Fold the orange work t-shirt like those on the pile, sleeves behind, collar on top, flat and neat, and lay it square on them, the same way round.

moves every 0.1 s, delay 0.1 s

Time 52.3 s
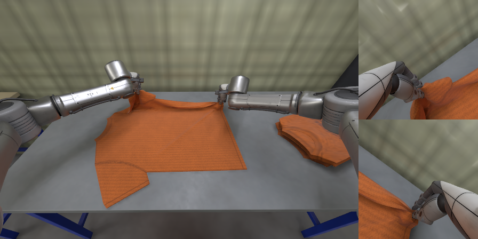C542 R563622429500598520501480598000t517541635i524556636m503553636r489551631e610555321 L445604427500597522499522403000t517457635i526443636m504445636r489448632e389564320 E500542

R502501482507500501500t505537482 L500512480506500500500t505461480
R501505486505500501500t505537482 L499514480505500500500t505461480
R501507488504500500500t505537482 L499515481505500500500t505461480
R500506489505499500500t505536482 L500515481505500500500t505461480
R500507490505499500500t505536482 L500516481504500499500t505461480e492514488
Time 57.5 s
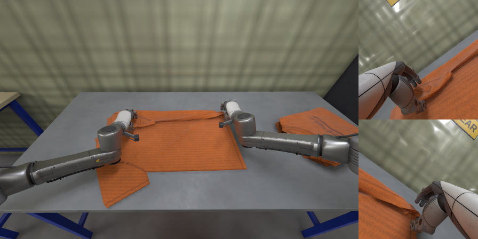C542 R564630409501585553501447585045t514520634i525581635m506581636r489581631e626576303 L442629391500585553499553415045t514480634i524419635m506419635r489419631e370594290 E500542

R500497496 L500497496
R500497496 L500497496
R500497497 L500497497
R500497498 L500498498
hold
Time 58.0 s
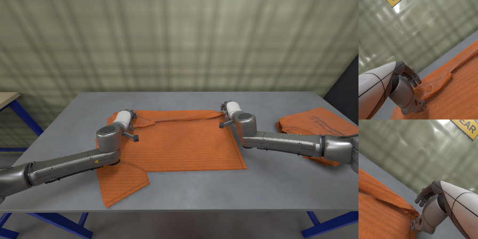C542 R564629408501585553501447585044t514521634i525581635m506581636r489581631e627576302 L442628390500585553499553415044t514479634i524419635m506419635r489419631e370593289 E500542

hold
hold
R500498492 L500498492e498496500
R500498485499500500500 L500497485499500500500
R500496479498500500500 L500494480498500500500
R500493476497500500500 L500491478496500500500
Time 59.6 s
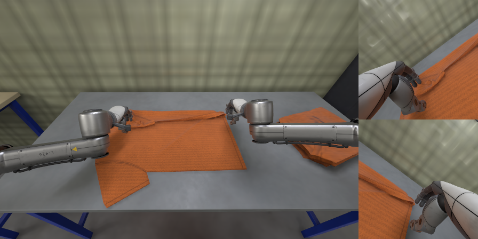C542 R564615387500596527501473596044t514521634i525581635m506581636r489581631e635555298 L442614373500596527499527404044t514479634i524419635m506419635r489419631e363574292 E500542

hold
hold
R496499504497500501500 L499499506497500499500
R492499510493500502500 L498499514492500499500
R489499516488500502500 L497500523488500498500
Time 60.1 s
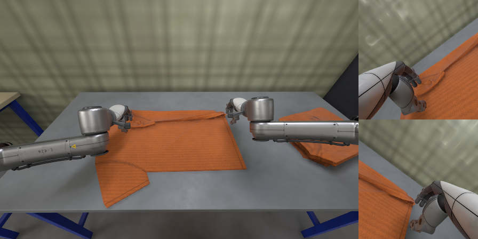C542 R563615387500597524501476597044t514521634i525581635m506581636r489581631e635554299 L442613374501597524499524403044t514479634i524419635m506419635r489419631e363573293 E500542

R488499520485500502500e478483526 L497500527486500497500
R488498521484500503500e474481527 L497500528484500497500e507492514
R489498521484500503500 L497500527483499497500e517485525
R491499521483500503500 L497501525483499497500e519482527
R492501521483500503500 L498502524484500497500
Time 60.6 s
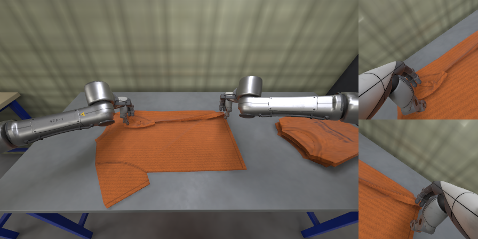C542 R558616396495600498502502600044t514521634i525581635m506581636r489581631e624546310 L441615386505600498500498400044t514479634i524419635m506419635r489419631e370567303 E500542

R493501522484501503500 L497503522484500497500
R495502521485501503500 L498504520485500498500
R497505520490500502500 L498507518490500499500
R498510519495500500500 L499510516496500499500
R499515517 L499515512
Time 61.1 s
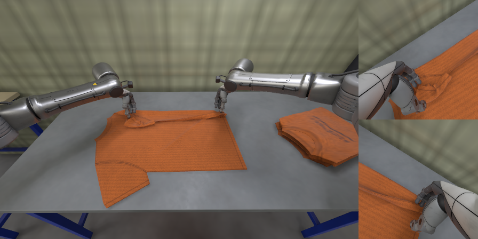C542 R554617407489595471501530596044t514521634i525581635m506581636r489581631e608544322 L440617396510595470499470405044t514479634i524419635m506419635r489419631e381562315 E500542

R500519513 L499519508
R501521506501500500500e487514507 L499521504
R501520501 L500519500
R501515498 L500516497
R501511497 L501512497
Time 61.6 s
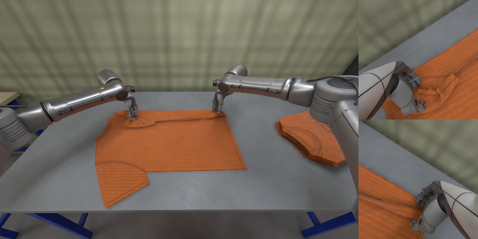C542 R554627413489594469501531595044t514521634i525581635m506581636r489581631e601550326 L440627401510595469499469405044t514479634i524419635m506419635r489419631e384567316 E500542

R500506497 L501505498
hold
L500499499
hold
L500499498r500499500
R501499496 L500499495
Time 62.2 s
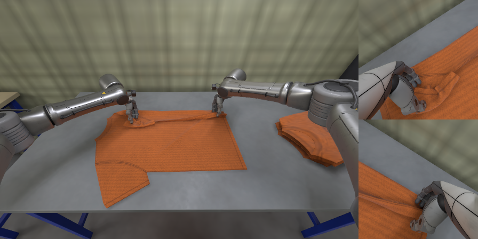C542 R554630412489595469501531595044t514521634i525581635m506581636r489581631e601552326 L440630400510595470499470405044t514479634i524419635m506419635r489419631e384569316 E500542

R501499493 L500499491
R501499490 L500499488
R500499488 L500499485
R501499487 L500499484499500500500
R501499487 L500499484r500501500
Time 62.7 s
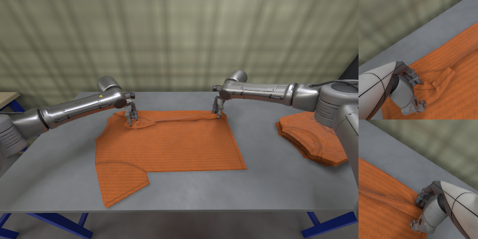C542 R554630408489595470501531595044t514521634i525581635m506581636r489581631e604552325 L439630395510595470499470405044t514479634i524419635m506419635r489418631e381569314 E500542

R501499487 L500499484
R501500488 L500500484e494498495
R501500487 L501500484500500500500
R500500487 L501499485
R501499488 L500499486
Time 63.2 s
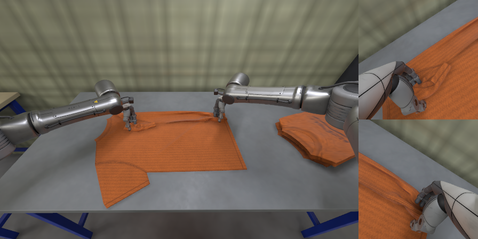C542 R555631402489595470501531595044t514521634i525581635m506581636r489581631e609551322 L440631387510595470499470405044t514479634i524419635m506419635r489419631e377568310 E500542

R501499490 L500499487
R500499492 L500499489
R501499494 L500499492
hold
hold
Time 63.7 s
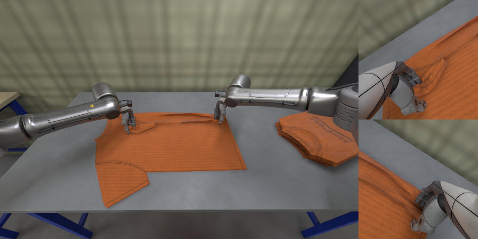C542 R555631398489595470501531595044t514521634i525581635m506581636r489581631e613551320 L439631382510595470499470405044t514479634i524419635m506419635r489419631e373568307 E500542

R500499499 L501499499
hold
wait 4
R501500498503500499500e499498501 L500500498503500501500
R501501498506500498500 L500500497506500502500
R502501496509499497500 L500501496509500503500
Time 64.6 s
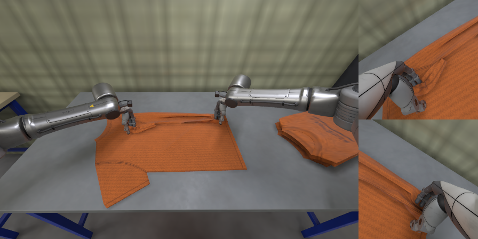C542 R555631398490595471501529596044t514521634i525581635m506581636r489581631e613550319 L439631382509595471499471404044t514479634i524419635m506419635r489419631e373569306 E500542

R502502496510499497500 L499502496510500503500
R502502496511500497500 L499502497511501504500
R503503496511500496500 L500502497511501504500
R502503496511499496500 L500503497510501503500
R502502496509499497500 L500503497509500503500
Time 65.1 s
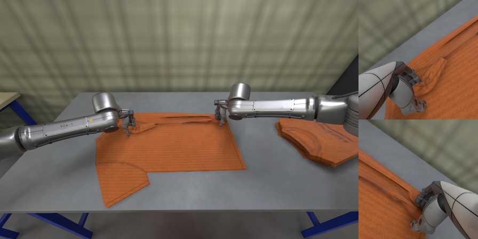C542 R556632398496599489502512599044t514521634i525581635m506581636r489581631e618553316 L439632382503599489499489401044t514479634i524419635m506419635r489419631e370572302 E500542

R502502497507500498500 L500501497507500502500
R501501498505500499500 L501501497505500502500
L500500498503501501500
hold
hold
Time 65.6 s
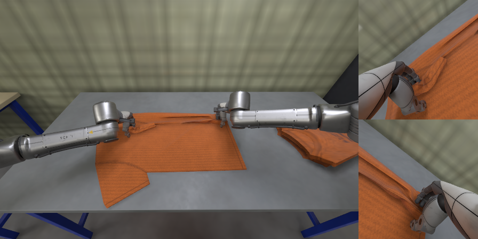C542 R557633398500600500501500600044t514521634i525581635m506581636r489581631e620557314 L439633382500600500499500400044t514479634i524419635m506419635r489419631e369576299 E500542

hold
Rt501503500i500498500m500496500r500497500 Lt500498500i500502500m500503500r500503500
Rt501505500i500496500m500495500r500495500 Lt501496500i500504500m500505500r500505500
Rm500495500 L500499500
Rt501504500i500496500m500494500r500495500 Lt501496500i500504500m500505500r500505500
Rt501504500i500496500m500494500r500495500 Lt500497500i500504500m500505500r500505500
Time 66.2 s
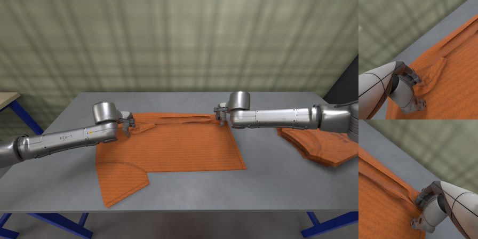C542 R557633398500600500501500600036t514525634i525578635m506577636r489577631e620557314 L439633382500600500499500400037t514476634i524422635m506423635r489423631e369576299 E500542

Rt501504500i500496500m500494499 Lt500497500i500504500m500505500r500505500
Rt501504500i500496500m500494499r500495500 Lt500497500i500504500m500505500r500505500
Rt501504500i500496500m500495500r500496500 Lt501497500i500504500m500505500r500505500
Rt501504500i500496500m500496500r500496500 Lt501497500i500504500m500505500r500505500
Rt501504500i500496500m500495500r500495500 Lt501496500i500504500m500505500r500505500
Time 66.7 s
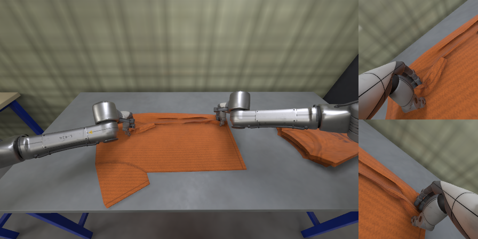C542 R557633398500600500501500600024t515530634i525572635m506568635r489570631e620557314 L439633382500600500499500400027t515472634i524428635m506430635r489431631e369576299 E500542

Rt501504500i500496500m500495500 Li500504500m500505500r500505500
Rt501504500i500496500m500495500r500495500 Lt501496500i500504500m500505500r500505500
Rt501504500i500496500m500495500r500495500 Lt501496500i500505500m500505500r500505500
Rt501504500i500496500m500495500r500495500 Li500505500m500505500r500505500
Rt501504500i500496500m500495500r500495500 Lt501496500i500505500m500505500r500505500
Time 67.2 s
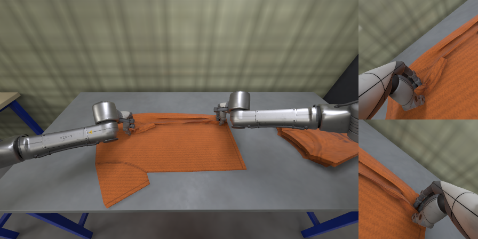C542 R557633398500600500501500600011t516536634i525566635m506561636r489563631e620557314 L439633382500600500499500400015t516467634i524434635m506437636r489438631e369576299 E500542

Rt501504500i500496500m500495500r500495500 Li500505500m500506500r500505500
Rt501504500i500496500m500494499r500495500 Lt501496501i500505500m500506500r500505500
Rt501504500i500496500m500494499r500495500 Lt501496501i500505500m500506500r500505500
Rt501504500i500495500r500495500 Lt501496501i500505500m500505500r500504500
Rt501505500i500495500r500496500 Lt501493500i500506500
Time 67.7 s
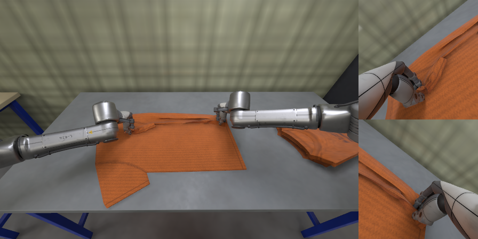C542 R557633398500600500501500600001t517540635i525560635m506555636r489555631e620557314 L439633382500600500499500400002t516462635i525441636m507445636r489446632e369576299 E500542

Rt501507500i500495500m500496499 Lt501492499i500506499
Rt501506499i500495499 Lt502490499i500506499
Rt501505499i499495499m500497499 Lt502483494i498509497m499507496
Rt502518494i498492497m499493497 Lt504470488i496516494m499511494
Rt504531487i496486493m499489494 Lt506458479i494522489m499515491
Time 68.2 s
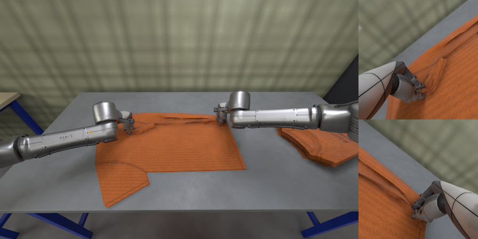C542 R557633398500600500501500600000t517541636i526555636m507555637r489552631e620557314 L439633382500600500499500400000t517460636i526445636m507445638r489448631e369576299 E500542

Rt506541479i495480490m499486492 Lt506459480i494521490m499514492
Rt505540480 Lt506459480
Rt505539481 Lt505461481
R501500500t505537481 Lt505461481
Rt505536481m502489494 Lt505461481
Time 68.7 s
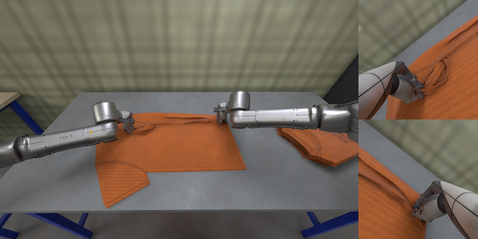C542 R557633398500600500501500600000t518545635i524557636m504552636r489551631e620557314 L439633382500600500499500400000t517458635i526446636m504449635r489449631e369576299 E500542

Rt505536481 Lt505461481
R500499499t505536481 L501499500t505461481
Rt505536481 Lt505461480
R500499500t505536481 L500499500t505461480
Rt505536481 Lt505461480
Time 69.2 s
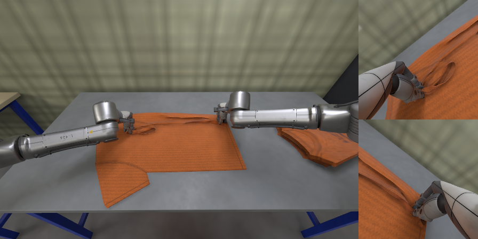C542 R557633398500600500501500600000t518546635i524557636m503550635r489549631e620557314 L439633382500600500499500400000t517458635i526445636m504449635r489449631e369576299 E500542

Rt505536481 Lt505461481
R500499500501500500500t505536481 Lt505461481
Rt505536481 Lt505461480
Rt505536481 L500499500t505461480
Rt505536481 Lt505461480
Rt505536481 Lt505461481
